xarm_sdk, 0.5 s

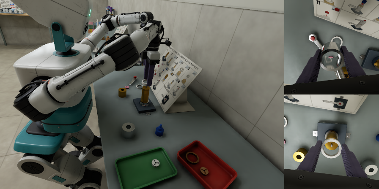R 432 63 165, 0 0 -100, 19 -98 0, 51. L 417 305 179, 0 0 -100, 61 -79 0, 50. Base. Camera 329 -649 530, 10 84 -53, 99 -6 9
right.set_servo_cartesian([432.3, 62.7, 165.1, 179.9, -0.1, 10.8])
right.set_gripper_position(337)
left.set_servo_cartesian([416.5, 304.9, 178.6, -179.9, 0.0, 37.6])
left.set_gripper_position(335)
base.move(0.0, 0.0, 0.0)

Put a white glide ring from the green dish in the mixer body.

right.set_servo_cartesian([432.1, 61.7, 142.0, 180.0, -0.1, 10.7])
right.set_gripper_position(271)
left.set_servo_cartesian([416.5, 305.0, 179.6, -180.0, 0.2, 37.6])
left.set_gripper_position(269)
